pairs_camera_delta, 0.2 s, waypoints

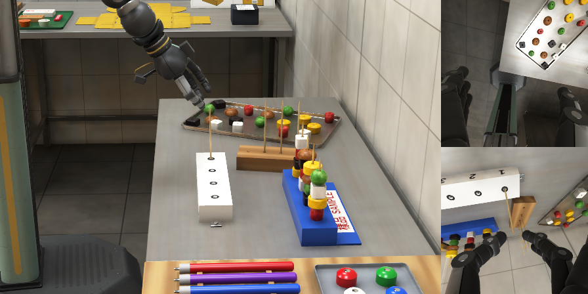R -50 -112 1701, 55 71 43, -6 -48 87, 23, tips 0 -21 145, 23 107 125, 0 19 146, -23 33 146. L -43 -504 2107, -1 93 37, 19 37 -91, 126, tips 0 76 145, 23 -74 147, 0 -74 147, -23 -74 147. Base. Camera 717, 0 -93 -37

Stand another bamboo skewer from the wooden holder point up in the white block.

R: position x=+10 y=-27 z=+19 rotation rx=-0.1 ry=-0.2 rz=+0.1 grip=+1 thumb thumb_x=+0 thumb_y=+0 thumb_z=+0 index index_x=+0 index_y=-1 index_z=+1 middle middle_x=+0 middle_y=+0 middle_z=+0 ring ring_x=+0 ring_y=+1 ring_z=+1 | L: position x=+1 y=+1 z=+0 | base forward=+0 left=+0 turn_left=+0.0
